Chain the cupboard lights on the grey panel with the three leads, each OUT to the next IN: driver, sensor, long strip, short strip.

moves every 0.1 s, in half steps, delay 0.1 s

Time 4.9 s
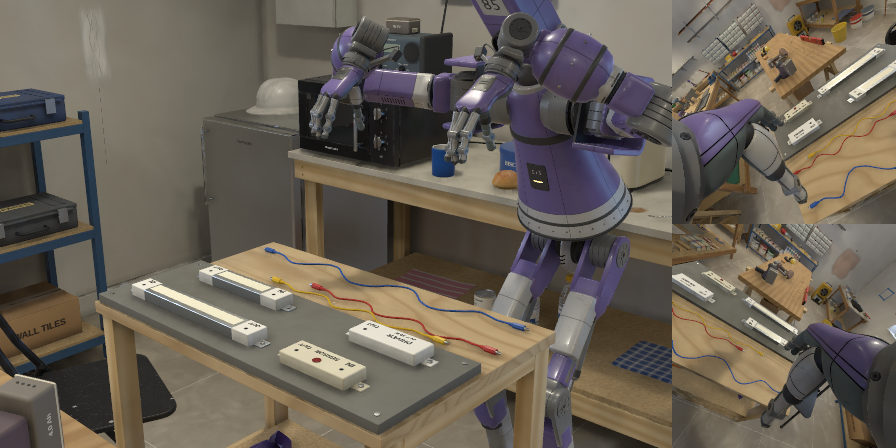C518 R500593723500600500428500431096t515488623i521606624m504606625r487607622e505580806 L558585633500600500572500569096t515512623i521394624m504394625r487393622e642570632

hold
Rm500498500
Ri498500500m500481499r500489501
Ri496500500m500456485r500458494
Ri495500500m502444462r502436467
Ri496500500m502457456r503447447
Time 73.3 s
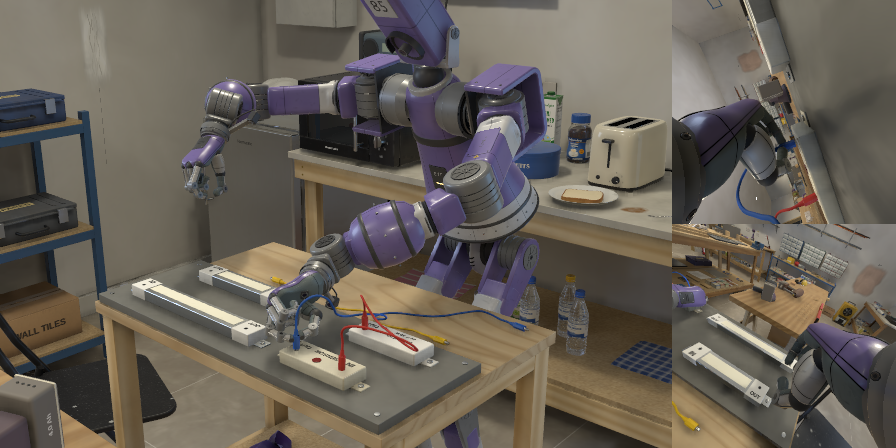C518 R430623686513597479443490418012t517528606i517566608m507543574r490540566e443589791 L480654579522531408597502524000t516462606i518442610m507455563r490457556e560607638

L507524504t506477482i507527478
L507526504
hold
hold
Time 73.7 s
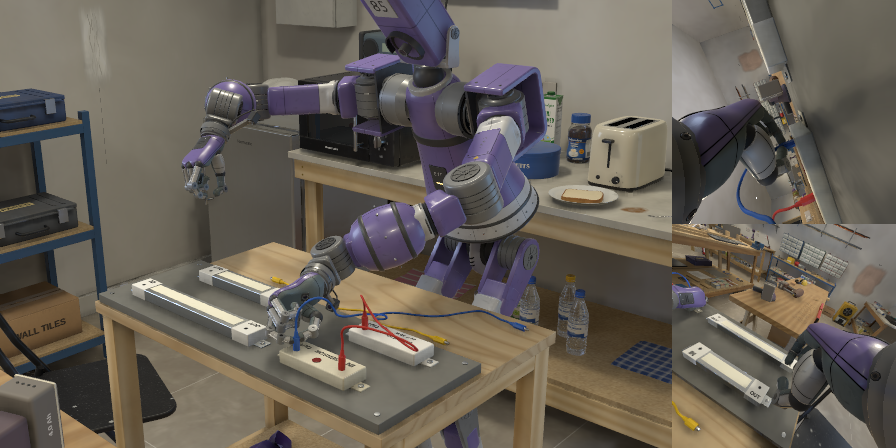C518 R430623686513597479443490418012t517528606i517566608m507543574r490540566e443589791 L480654579522531408597502524000t515462606i518442610m507455563r490457556e560607638

L504518504
L503510503
L500502503
L500496503
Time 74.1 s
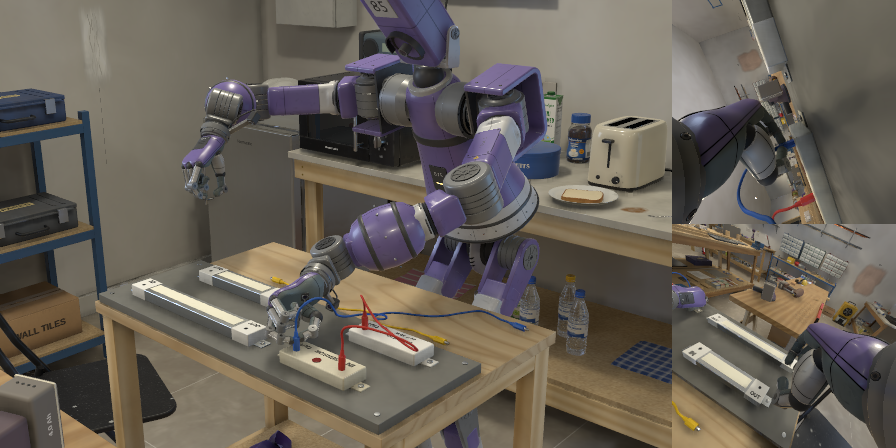C518 R430623686513597479443490418012t517528606i517566608m507543574r490540566e443589791 L480654579523532408597501524000t515462606i518442610m507455563r490457556e560607637

L500494503
hold
hold
L500498503t502487492i503516491
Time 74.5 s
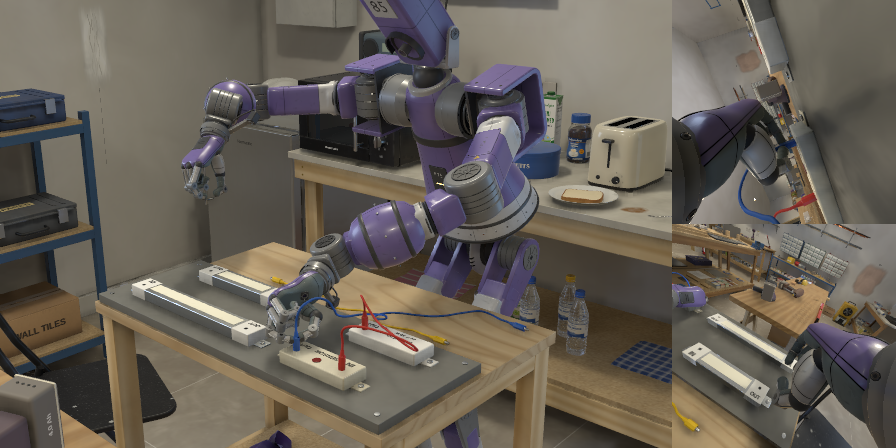C518 R430623686513597479443490418012t517528606i517566608m507543574r490540566e443589791 L480654579523532408597500524000t517462606i518442609m507455563r490457556e561607637

L500500503t499500500i500501500
L500500506t500501500i500499500
L500502506t500502500i499498500
L500502503t500502499i499498499
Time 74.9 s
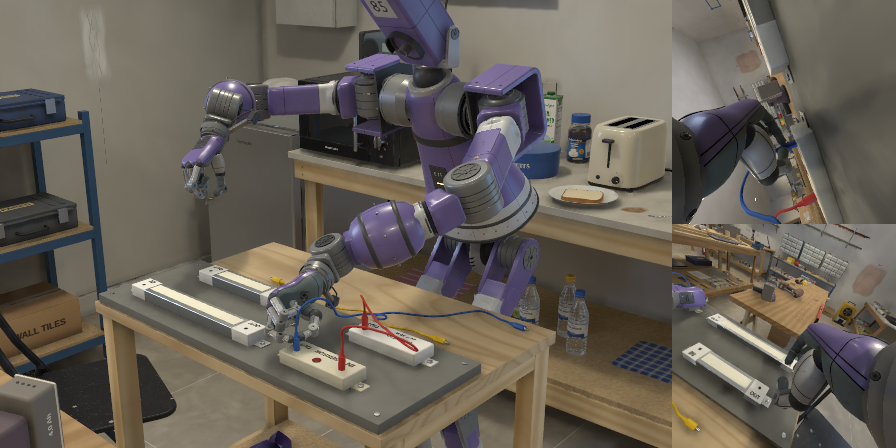C518 R430622686513597479443490418012t517528606i517566608m507543574r490540566e443589791 L480654580523532408597500524000t517463607i518441610m507455563r490457556e560607637

L500502506t500503499i500497499
L498496510t500508500i499493499m500501504r500501504
L497488514t500508501i499494499m500501506r500502506
L494476523r500503507
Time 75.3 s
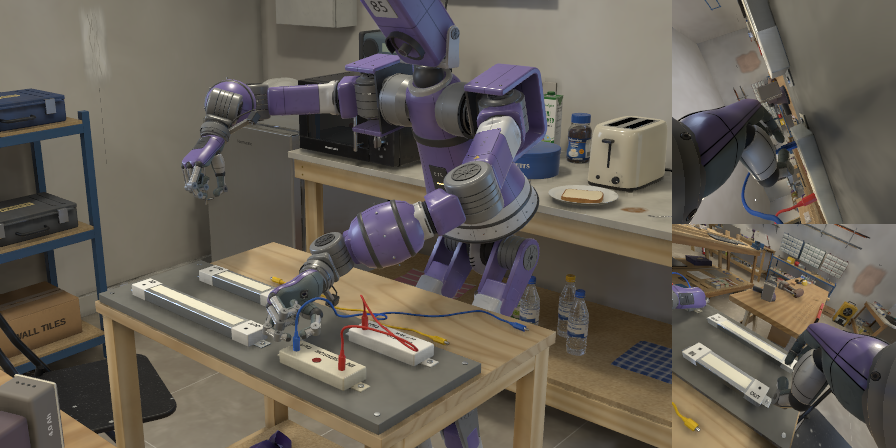C518 R430622686513597479443490418012t517528606i517566608m507543574r490540566e443589791 L479653582523532408597500524009t517470607i517435609m507456566r490458559e561606637

L494466531503498503500t501502500i500499499m500500506r500501505
L495456535511496506500m499500506r500501504
L497452537520496512500e512468489
L501450535525494515500
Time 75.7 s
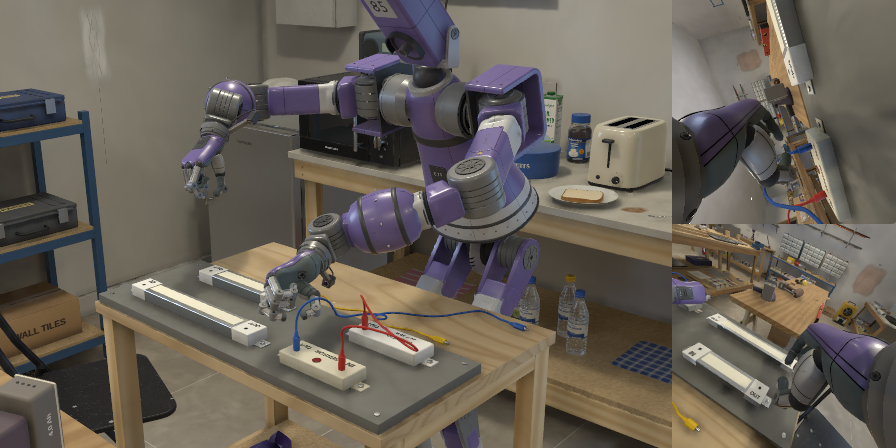C518 R430622686513597479443490418012t517528606i517566608m507543574r490540566e443589791 L478645589523539411597503526012t518472607i517434608m506456573r490460565e562602636

L504448535529492516500m500500501
L504448535531492518500
L504448535531492518500
L506454538532490519500
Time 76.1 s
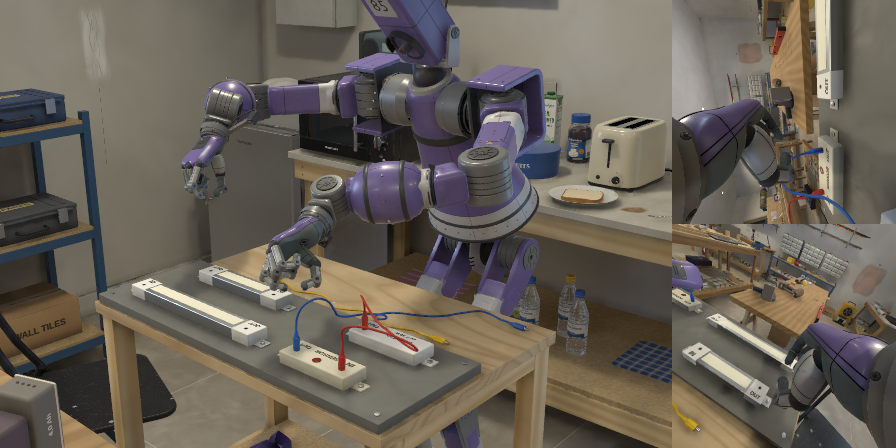C518 R430623686513597479443490418012t517528606i517566608m507543574r490540566e443589791 L479635597521560423594508532012t518472607i517434608m506457574r490460566e566597633

L509458538532490519500
L513466543531492518500
L516476543529492516500e521486493
L519480546531492518500
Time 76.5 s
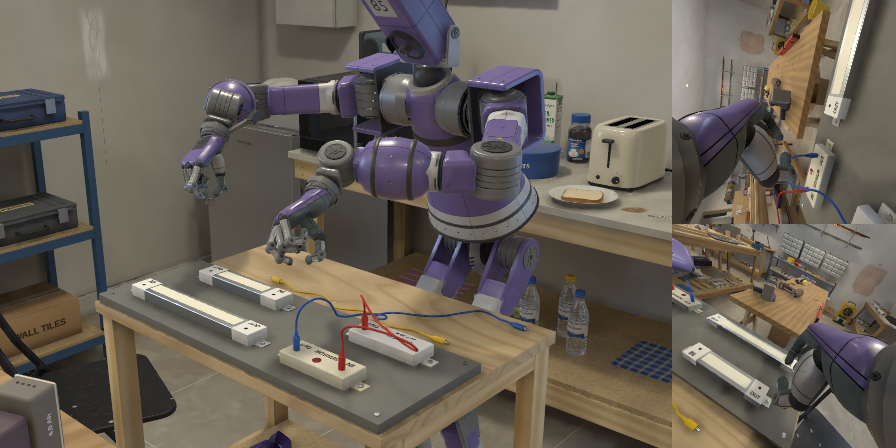C518 R430623686513597479443490418012t517528606i517566608m507543574r490540566e443589791 L482629606516578439591512540012t518472607i517434608m506457574r490460566e570594632

L519480546532492519500
L520482547532492516500
L522482546532492516500
L519484543529492516500
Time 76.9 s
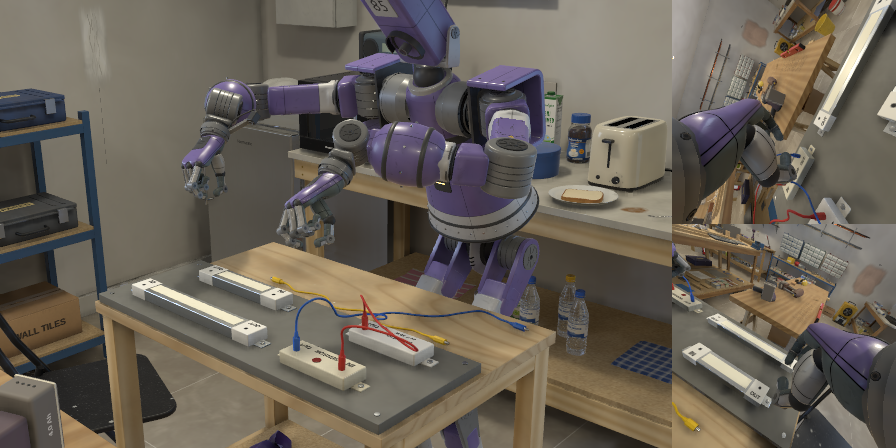C518 R430623686513597479443490418012t517528606i517566608m507543574r490540566e443589791 L486625617508591460587513548012t518472607i517434608m506457574r490460566e576593631

L518486541528492515500
L514488531522494512500
R503500500 L510492521515496507500
R516502496500500497500 L504498510507498504500
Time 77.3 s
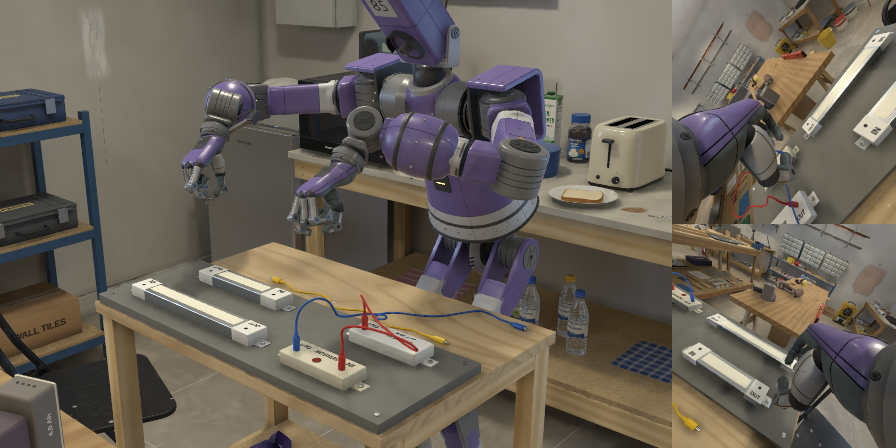C518 R430622686513597479443490418012t517528606i517566608m507543574r490540566e443589791 L488622624502597475583513554012t518472607i517434608m506457574r490460566e580594630

R534504492 L501500501
R562506487499502496500
R589508480497502494500e497502483
R604508478499504493500e496502473
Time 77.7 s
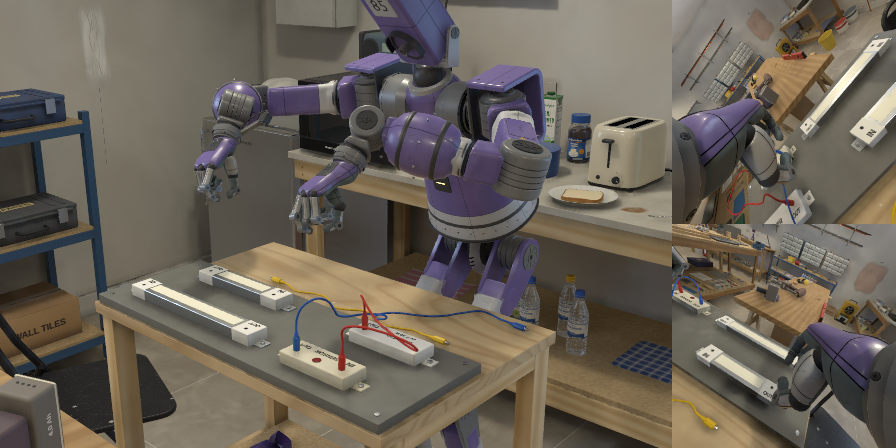C518 R442624683516596478442491419012t517528606i517566608m507543574r490540566e443590789 L489623624501597476583513554012t518472607i517434608m506457574r490460566e580594630

R609508475499504493500e496506459
R611510474497502491500e497512456
R612512475497502491500
R611510477497502491500
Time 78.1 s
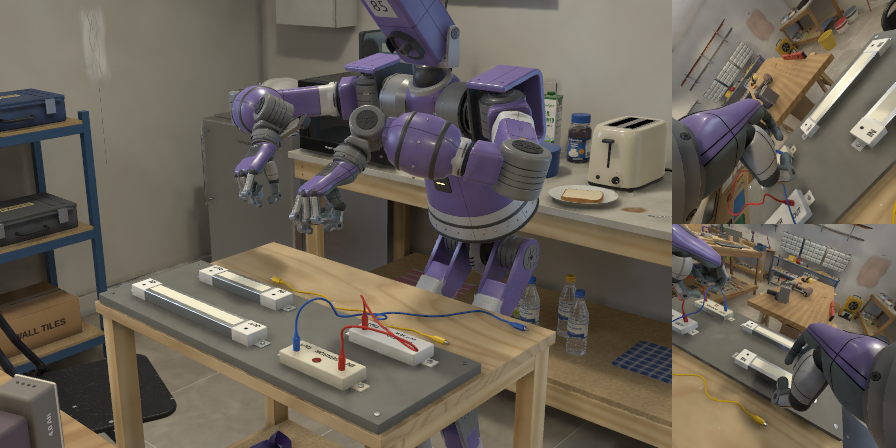C518 R468626677521595476439493421012t517528606i517566608m507543574r490540566e442592779 L488623624501597476583513554012t518472607i517434608m506457574r490460566e580594630

R612508475497502491500
R612510475497502491500e511514417
R612510475497502491500
R609510475499504493500
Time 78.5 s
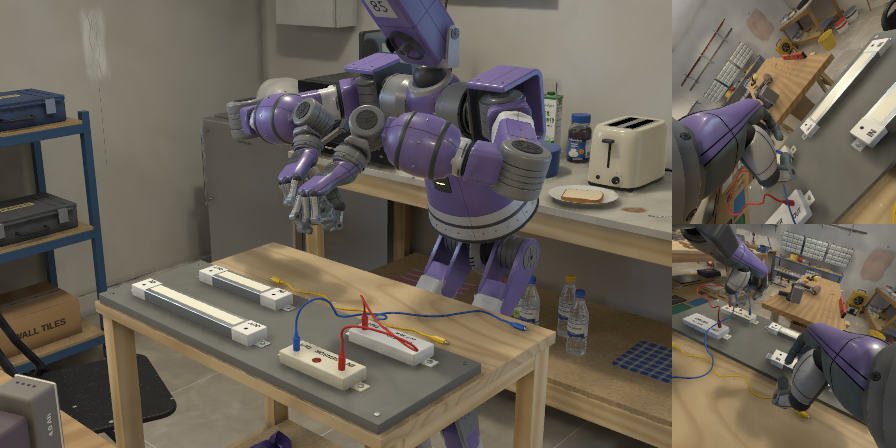C518 R489627673525593474438495422012t517528606i517566608m507543574r490540566e444595763 L489623624501597476583513554012t518472607i517434608m506457574r490460566e580594630

R614510477499504493500
R611510477497502491500e540516403
R611512477497502491500 Le504492499
R605518476497502491500
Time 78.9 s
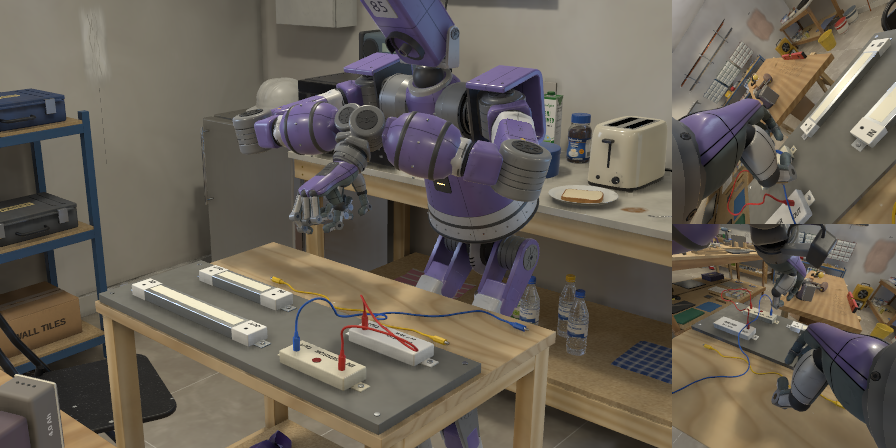C518 R512630667530591472436497423012t517528606i517566608m507543574r490540566e452599742 L488623624501597476583513554012t518472607i517434608m506457574r490460566e580594630

R605530476497502491500
R597544479499502493500
R584550483499502493500
R562544487497502494500e544532465
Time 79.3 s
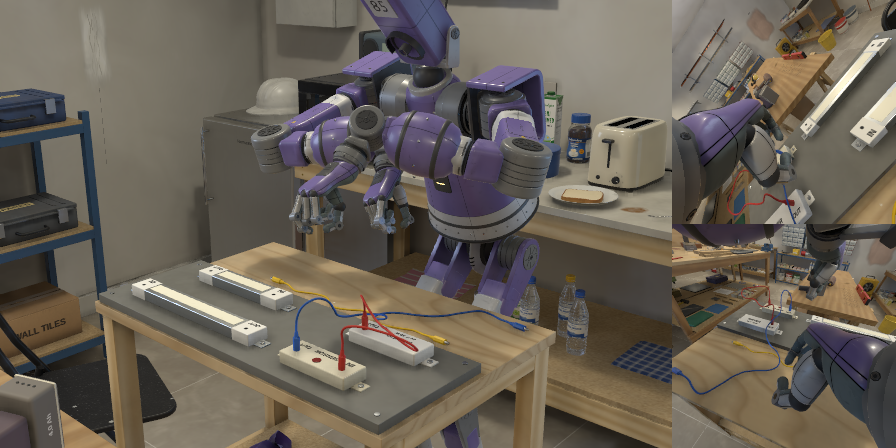C518 R532638663534589470434500424012t517528606i517566608m507543574r490540566e465608728 L489623624501597476583513554012t518472607i517434608m506457574r490460566e580593630

R540530492
R518514496
hold
hold
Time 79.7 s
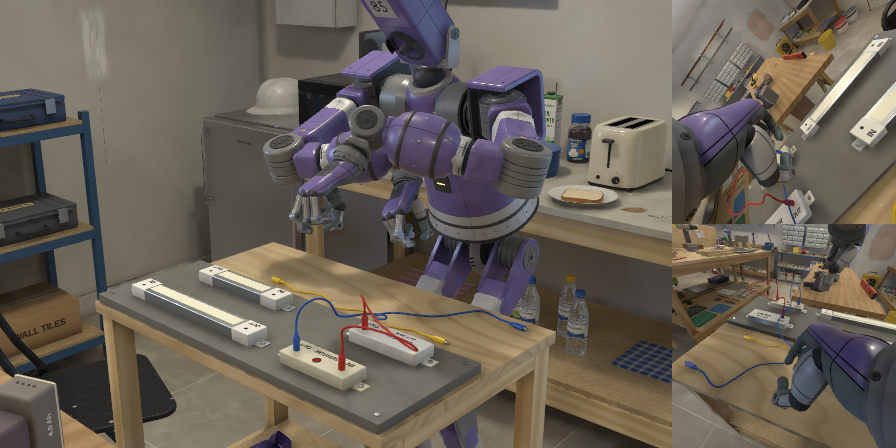C518 R538642662535588469434500425012t517528606i517566608m507543574r490540566e469611725 L488622624501597476583513554012t518472607i517434608m506457574r490460566e580593630

hold
R500500500 B500501500
B500505500
B499512500
B499518500
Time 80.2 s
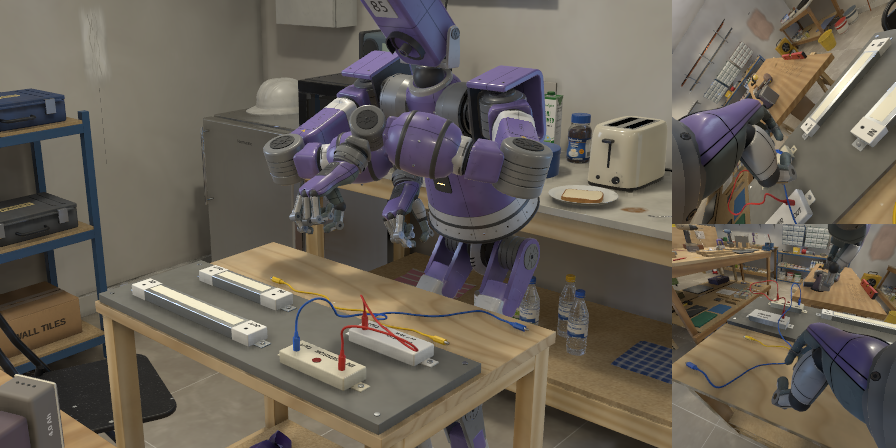C518 R539641660535588469434500425012t517528606i517566608m507543574r490540566e470611724 L490622623501597476583513554012t518472607i517434608m506457574r490460566e582593629

B499524501
B498529501
L500500500 B498532500
B498534500
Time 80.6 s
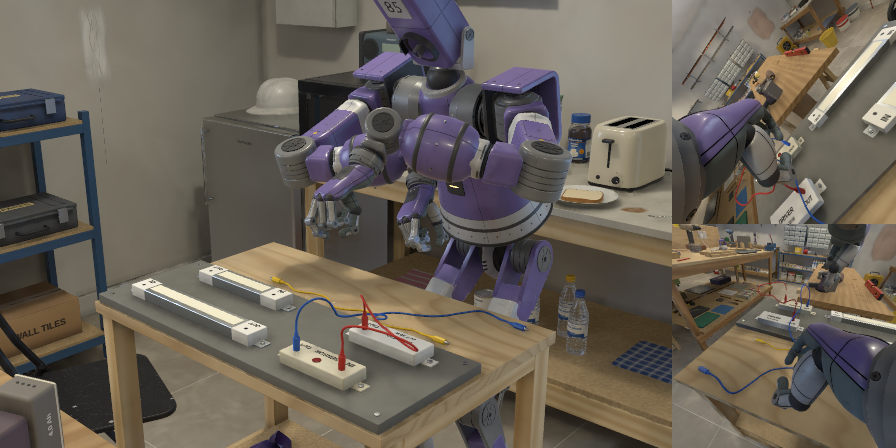C518 R549642651535588469434500425012t517528606i517566608m507543574r490540566e479611716 L500622614501597476583513554012t518472607i517434608m506457574r490460566e590593621

B498536501
B498537501
B498536500
B498535500
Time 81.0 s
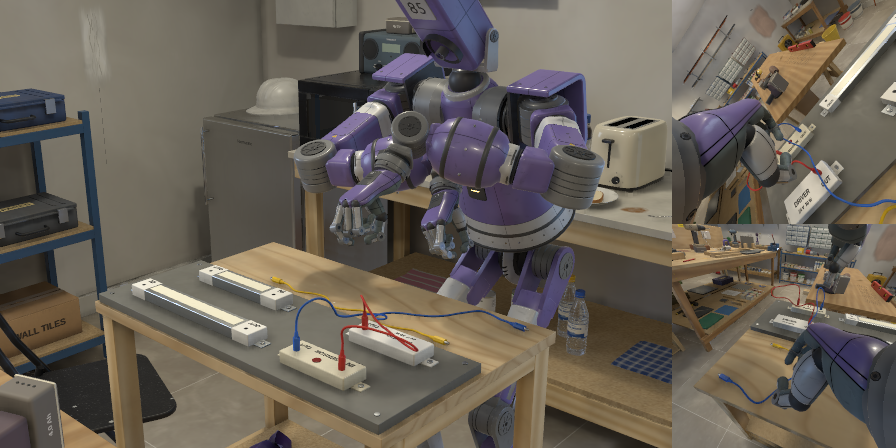C518 R559642642535588469434500425012t517528606i517566608m507543574r490540566e490611705 L510622605501597476583513554012t518472607i517434608m506457574r490460566e602593611

L500500500 B498533500
B498528501
B499523500
B499518500
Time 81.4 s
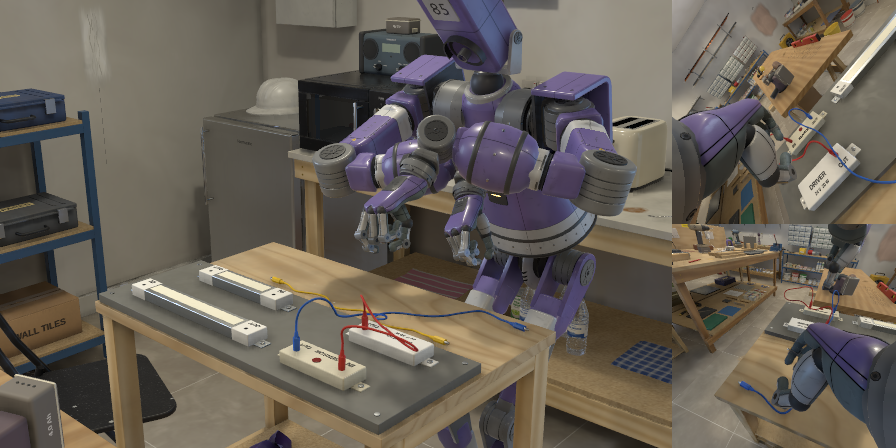C518 R568642633535588469434500425012t517528606i517566608m507543574r490540566e499611697 L519622596501597476583513554012t518472607i517434608m506457574r490460566e611593602

B499513500
B499507501
hold
hold
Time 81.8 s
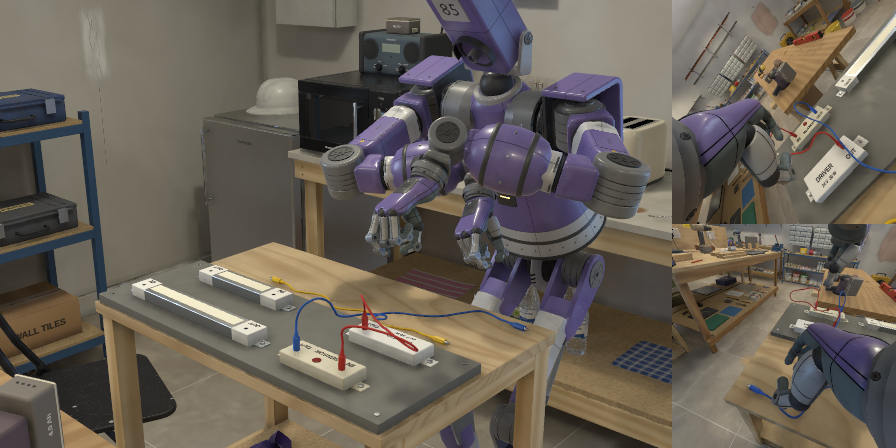C518 R571642631535588469434500424012t517528606i517566608m507543574r490540566e501611694 L522622594501597476583513554012t518472607i517434608m506457574r490460566e614593600

hold
hold
hold
R506514494500502500500
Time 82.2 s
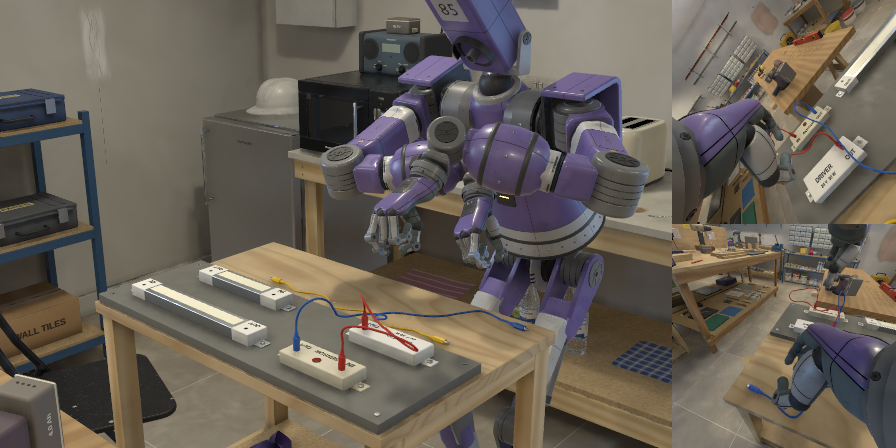C518 R571642631535588469434500424012t517528606i517566608m507543574r490540566e501611694 L522622594501597476583513554012t518472607i517434608m506457574r490460566e613593600

R512530489500504500500
R520550483500506500500
R524562476500506500500
R527570474500508500500e544554497
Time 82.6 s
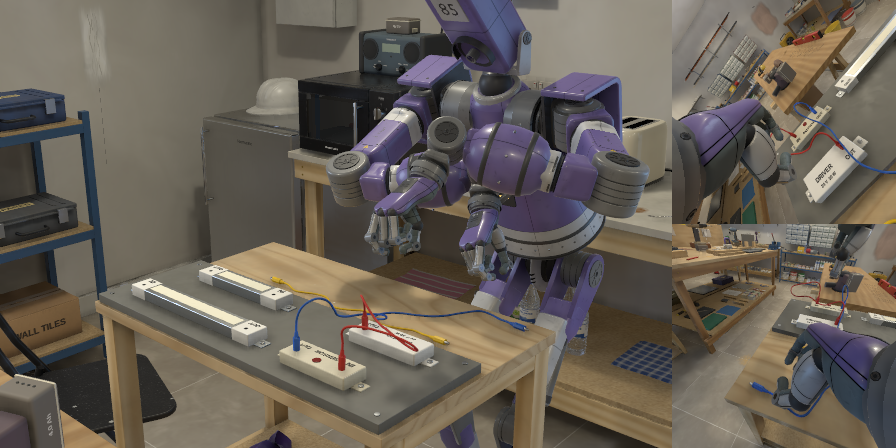C518 R574651628534588468432500427012t517528606i517566608m507543574r490540566e507616693 L522622594501597476583513554012t518472607i517434608m506457574r490460566e613593600

R526566475500508500500e551568507
R524562479500508500500e552570514
R522556482500508500500e549564516
R514544486497508500500e542552515
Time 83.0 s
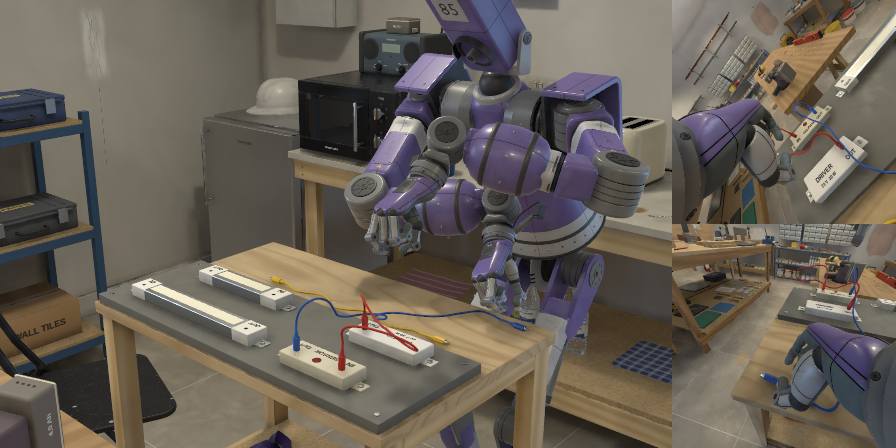C518 R579664623532589467428500431012t517528606i517566608m507543574r490540566e517630694 L522622594501597476583513554012t518472607i517434608m506457574r490460566e613593600

R509534492497508500500e536544518
R504522496500508500500e528534517
R501512499e521522513
R500508500500502500500e513518510
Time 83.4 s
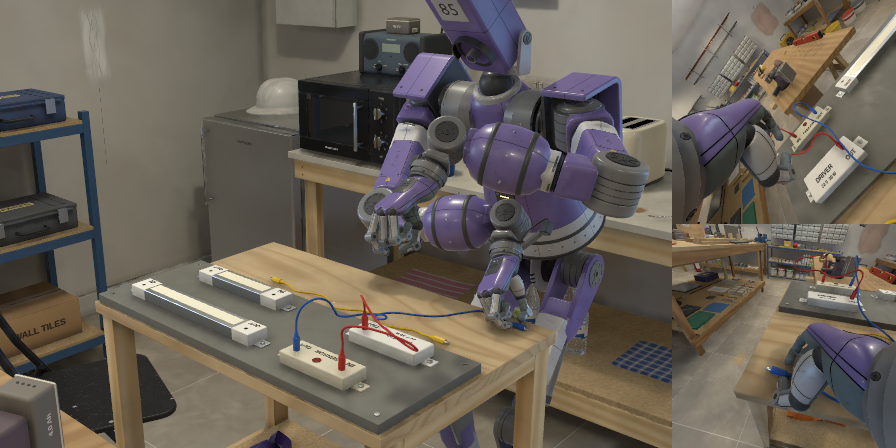C518 R580669622531588465424500434012t517528606i517566608m507543574r490540566e523637698 L522622594501597476583513554012t518472607i517434608m506457574r490460566e613593600

Re508514509
hold
hold
hold
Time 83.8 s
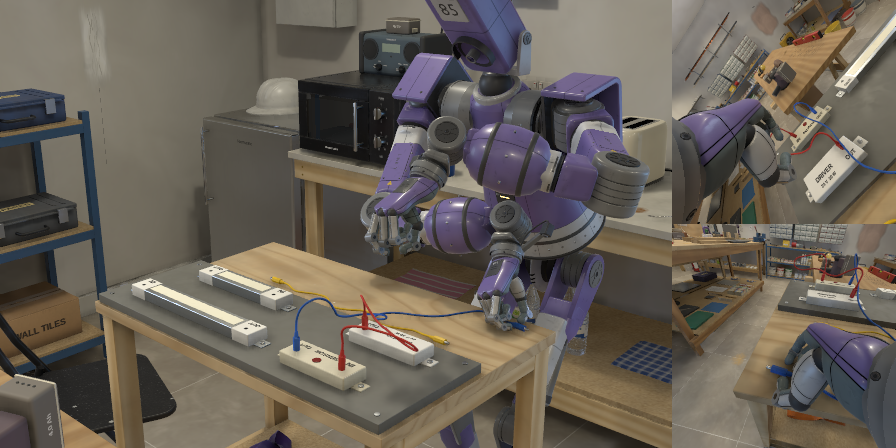C518 R580669622531588465424500435012t517528606i517566608m507543574r490540566e524639699 L522622594501597476583513554012t518472607i517434608m506457574r490460566e613593600

hold
R501502499500502500500
R501504499500504500500
R501504499
Rt500502500i500497500
R499504499t501504500i501495500
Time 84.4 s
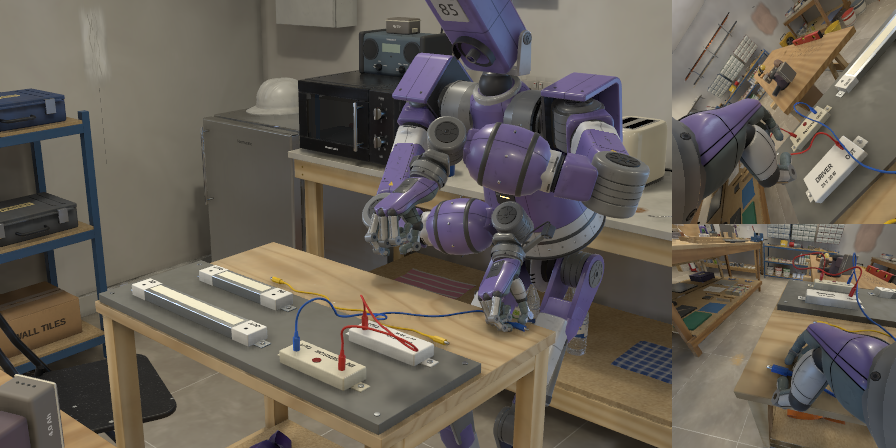C518 R580670621530588464423500436012t517528606i517566608m507543574r490540566e525639699 L522622594501597476583513554012t518472607i517434608m506457574r490460566e613593600

hold
Rt500504500i500495500
Ri500495500
hold
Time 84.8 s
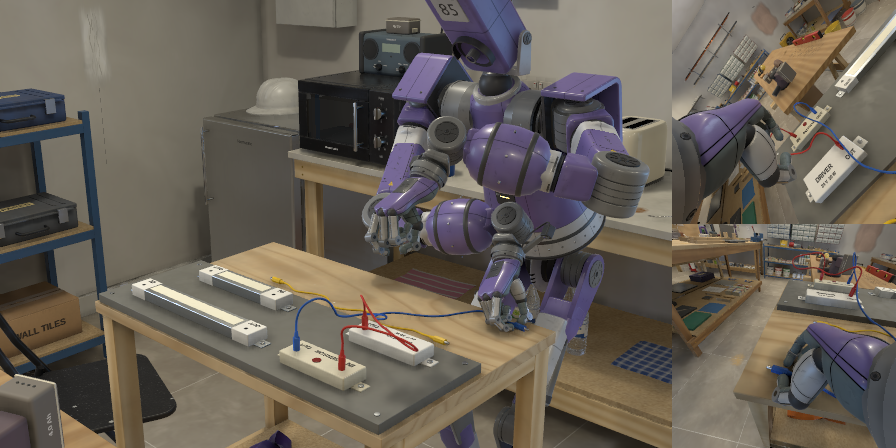C518 R580670621530588464423500436005t518532606i518561607m507543574r490540566e525639699 L522622594501597476583513554012t518472607i517434608m506457574r490460566e613593600

Rt500502500i501496500
Rt500503501i501496501
Rt500502501i501496501
Rt500500499i500499499
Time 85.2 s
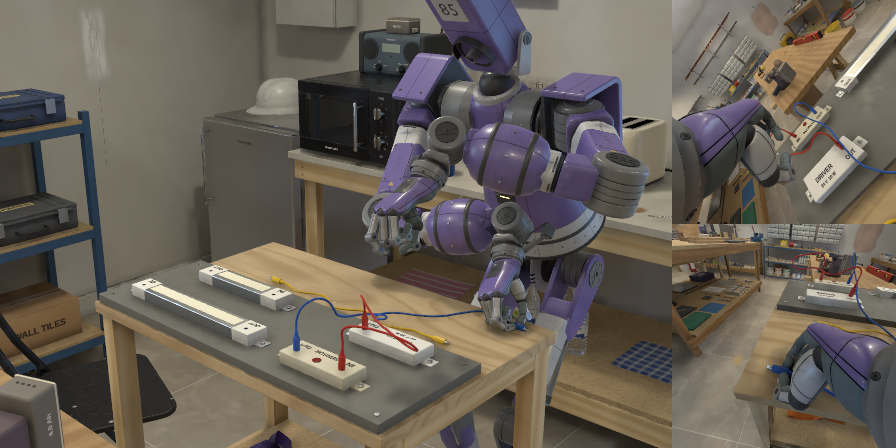C518 R580670621530588464423500436001t518533606i519557608m507543574r490540566e525639699 L522622594501597476583513554012t518472607i517434608m506457574r490460566e613593600

Rt500503498i500497497m500500497r500500498
Rt500505497i500496496r500500497
Rm500500497
Rt500506498i501495498m500500497r500500497
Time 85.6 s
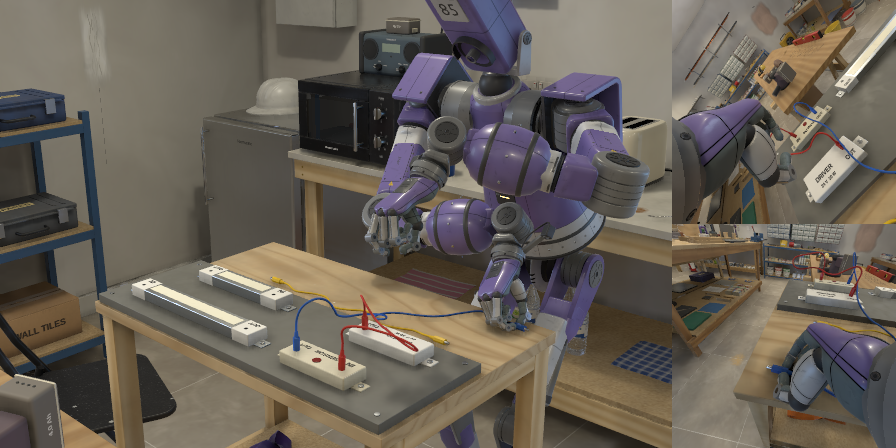C518 R580670621530588464423500436001t518534605i519556607m507543572r490540564e525639699 L522622594501597476583513554012t518472607i517434608m506457574r490460566e613593600

Ri501494498m500500497r500500497
Rm500500497
Rm500500497r500500497
R500502500t500507497i501493497m500500497
R500496500t501510495i502491495m500500497r500501497
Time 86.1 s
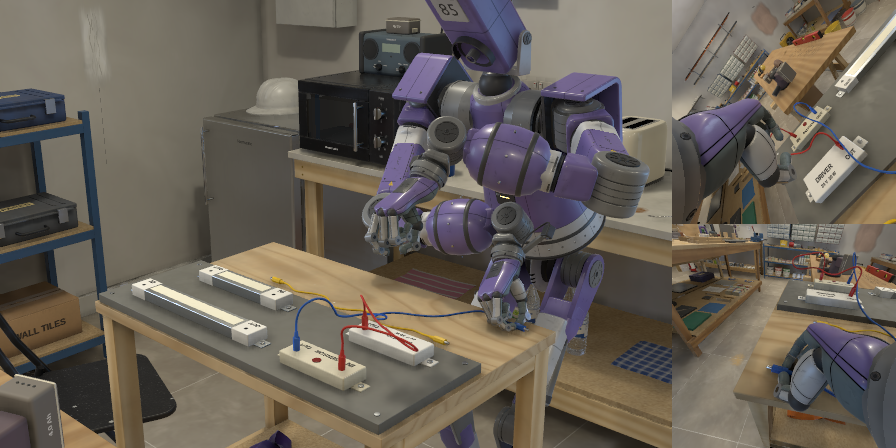C518 R580670621530588464423500436000t518534606i519556607m507544567r490540560e525639699 L522622594501597476583513554012t518472607i517434608m506457574r490460566e613593600

R500488500m500500497
R491470503500498503500t501509496r500501498
R479456504501496507500t500506498i500494498m500501498r500501498
R455446508504492513500t500505498i500495498e461468491
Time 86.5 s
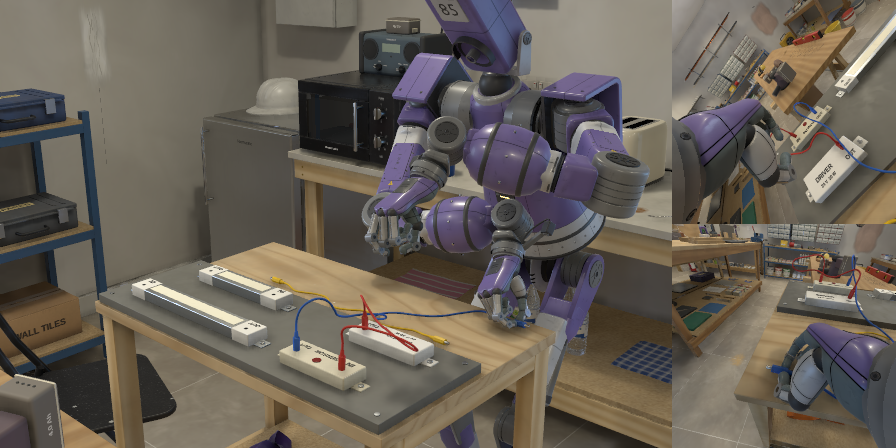C518 R579666622529589464424499435000t518535606i520556608m507544564r490542557e523637698 L522622594501597476583513554012t518472607i517434608m506457574r490460566e613593600

R432438510507490519500m500501499r500501499e444456493
R416436514508486523500i501494497e432448499
R412440515508486526500t501507497i501493496e431446506
R405446517509486527500t501506498i501494497
